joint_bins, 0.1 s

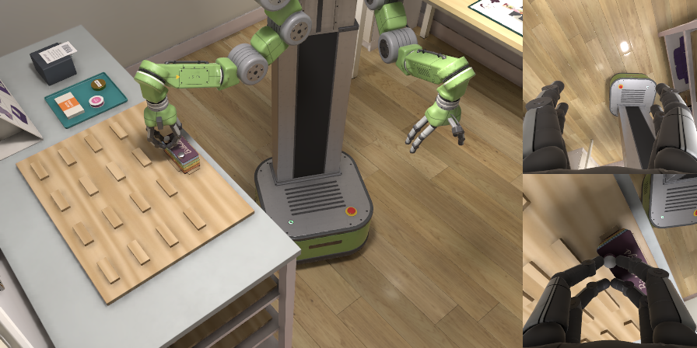R joints 69 -26 73 66 118 150 -36, 211 -542 84, 0 0 -100, 9 100 0, 15, tips 19 -15 147, 18 16 147, -18 8 144, -18 -8 144. L joints 7 -37 74 81 73 -162 156, 394 235 98, 0 0 -100, 0 -100 0, 126, tips 18 74 147, 18 -74 147, -18 -74 147, -18 74 147. Torso joints 701. Base. Camera 1410 -466 1285, -64 11 -76, 20 98 -2

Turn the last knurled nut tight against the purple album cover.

130 131 127 126 128 128 170 0 128 128 128 128 128 128 128 128 128 128 128 128 128 128 129 128 128 128 128 255 128 128 128 128 128 128 128 128 128 128 128 128 128 128 128 128
